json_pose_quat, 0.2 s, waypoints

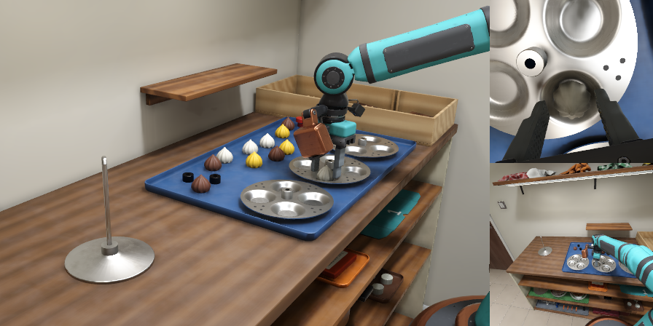R 472 240 36, 0 0 -100, -100 -2 0, 50. Camera -189 1239 492, 63 -69 -35, -73 -69 3
{"arm": {"position": [0.472, 0.240, 0.036], "rotation": [0.001, -0.713, 0.701, 0.002], "gripper": 0.050}}

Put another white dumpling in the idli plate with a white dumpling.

{"arm": {"position": [0.486, 0.239, 0.069]}}
